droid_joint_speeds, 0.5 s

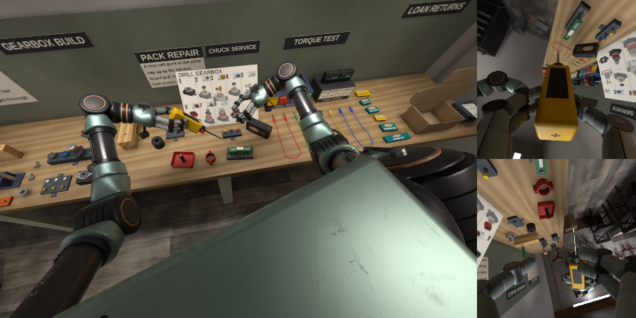R joints 27 27 75 83 -95 -153, 571 -242 299, 14 83 -54, -93 29 22, 57, tips 0 -38 137, 12 36 137, -12 36 137. L joints 42 -8 60 61 -102 -154, 579 -45 353, -19 -89 -41, 96 -8 -27, 36, tips 0 27 145, 12 -26 146, -12 -26 146. Torso joints 935. Base. Camera 115 -32 819, 44 -22 -87, -45 -89 0

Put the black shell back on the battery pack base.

[-0.41, 0.33, 0.14, -0.11, 0.64, 0.13, 0.55, 0.000, -0.001, -0.004, 0.000, 0.000, -0.003, 0.000, 0.000, -0.002, 0.00, 0.00, -0.01, 0.00, 0.00, 0.00, 0.83, 0.000, 0.000, 0.000, 0.000, 0.000, 0.000, 0.000, 0.000, 0.000, 0.000, 0.000, 0.000, 0.000]
